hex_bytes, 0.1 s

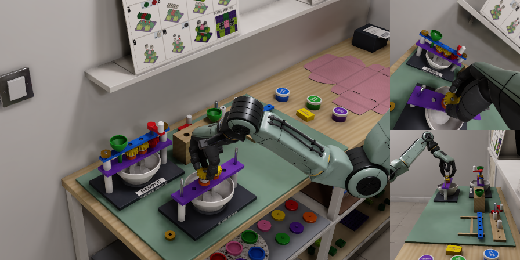R 48 847 1041, -2 100 -2, -46 0 89, 29, tips 19 30 149, 31 78 150, 8 78 149, -13 51 67. Base. Camera 1000, 1 57 82, 100 -3 0

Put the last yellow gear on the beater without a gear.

80080082C800800800DFE800800800800800800800800800800800800800800800
